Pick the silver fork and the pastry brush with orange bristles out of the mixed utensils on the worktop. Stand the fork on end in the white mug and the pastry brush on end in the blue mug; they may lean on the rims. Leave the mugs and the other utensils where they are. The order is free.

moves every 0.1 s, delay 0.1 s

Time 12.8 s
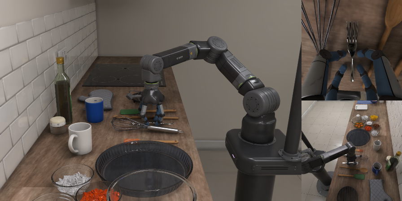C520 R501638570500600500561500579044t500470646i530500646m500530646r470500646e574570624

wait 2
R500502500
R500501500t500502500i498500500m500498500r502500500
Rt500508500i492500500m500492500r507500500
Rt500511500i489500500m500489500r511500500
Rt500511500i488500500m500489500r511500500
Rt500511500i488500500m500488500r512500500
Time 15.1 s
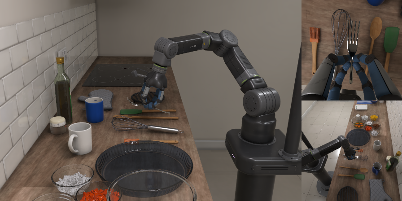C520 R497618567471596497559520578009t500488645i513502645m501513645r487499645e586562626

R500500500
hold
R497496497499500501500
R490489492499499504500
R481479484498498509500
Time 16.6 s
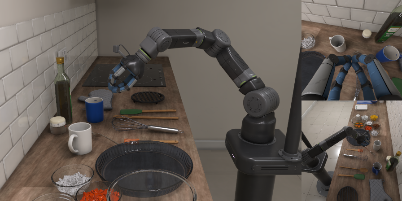C520 R462589537429568481530554579006t500488645i511500645m500511645r488500645e574560612

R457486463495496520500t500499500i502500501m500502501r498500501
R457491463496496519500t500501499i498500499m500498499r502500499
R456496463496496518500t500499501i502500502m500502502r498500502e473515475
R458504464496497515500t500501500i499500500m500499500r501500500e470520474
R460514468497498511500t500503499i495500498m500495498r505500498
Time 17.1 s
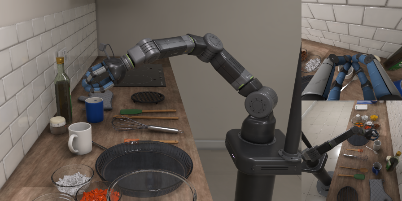C520 R441583520414542472507565576006t500489646i512500646m500511646r489500646e563563601

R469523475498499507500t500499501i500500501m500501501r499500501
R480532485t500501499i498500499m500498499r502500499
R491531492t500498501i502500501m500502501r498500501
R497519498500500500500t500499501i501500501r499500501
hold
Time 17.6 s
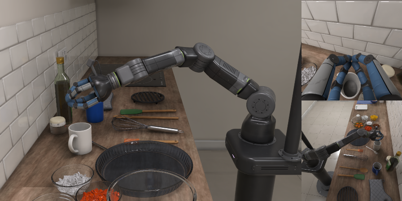C520 R430594511411534470500567575006t500489646i511500646m500511646r489500646e553572592

hold
hold
R504501501497502496500t500496500i504500500m500504501r496500500
R509503502493504491500t500491500i509500500m500510501r491500500
R514505504489507485500t500486500i514500500m500515500r485500500
R517507506486509481500t500485500i516500500m500516500r484500500
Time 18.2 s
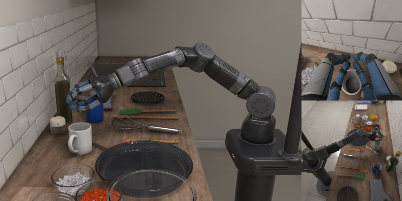C520 R432596511413539470508570571019t500482647i517500647m500517647r483500646e553572592

R518508506485511479500
R518509505485512479500
R518510504486514479500
R518511505487515480500
R517512505488516480500
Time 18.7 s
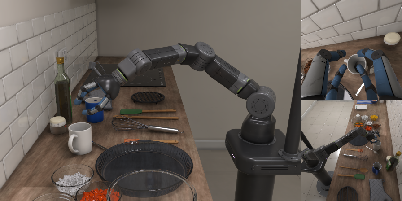C520 R441600514424560475544576547045t500469647i531500647m500531647r469500647e554571593

R516513505488516480500
R515514504488517480500
R514515505489518480500
R513516504491519481500
R513517504492519481500
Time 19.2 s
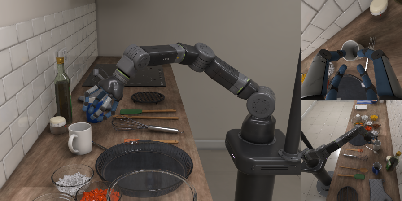C520 R449608516440578480576563516045t500469647i531500647m500531647r469500647e553572591

R512517503492520482500
R511518503493521482500
R510519503494522482500
R509519503495522483500
R508520503497522483500
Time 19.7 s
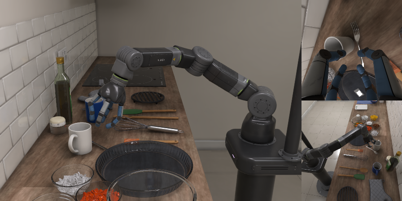C520 R455616518460591487591537480045t500469647i531500647m500531647r469500647e550574584

R507521502498523483500
R505522501499523483500
R504522501500522484500
R502522500501518486500
R501520500503512488500
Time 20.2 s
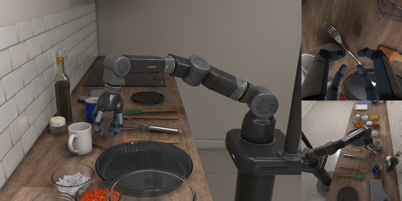C520 R458627519482598495584512447045t500469647i531500647m500531647r469500647e546582572

R500513500502506492500
hold
R500501501
hold
hold
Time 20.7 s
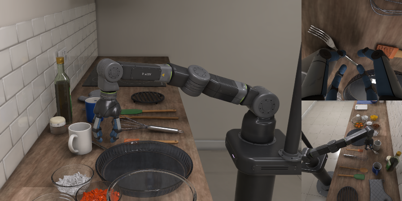C520 R459631519491600498580506441045t500469647i531500647m500531647r469500647e544589560

hold
R498506499501501499500
R496512497
R496515496
R497513498500501499500
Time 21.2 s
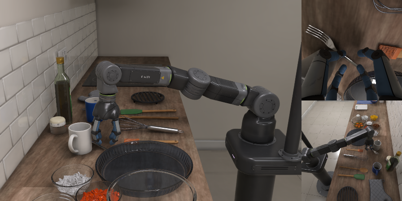C520 R458634518492600499580506440045t500469647i531500647m500531647r469500647e544591557

R499511499
R500510499t500503500i497500500m500497500r503500500
R501506503500501499500t500506500i495500500m500495500r505500500
R503502505500501499500i495500500m500495500
R505501510500503498500t500504500i495500500m500495500r505500500
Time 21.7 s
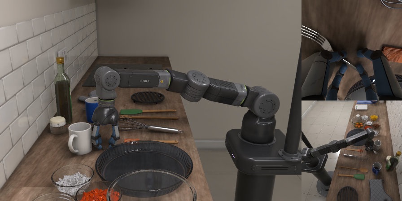C520 R458638519494600499579504439038t500473647i528500647m500528647r472500647e543594556

R507501513501504498500t500504498i495500498m500495498r505500498
R509501516501505497500t500506498i492500497m500492497r509500497
R510500517500505496500t500500501i500500501m500500501r501500500
R509500516500505496500t500498501i502500502
R508500513500504497500t500494501i507500502m500507502r494500502
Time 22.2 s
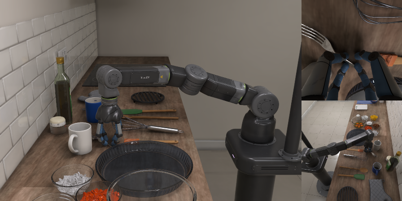C520 R461638525498600500575501433027t500478646i522500646m500522646r478500645e543590567

R505500508t500495500r493500501
R502500504m500505500r494500501
Rm500502500r498500500
R500499500t500498500i503500500m500503500r499500500
R499494500500498500500t500498500r499500500
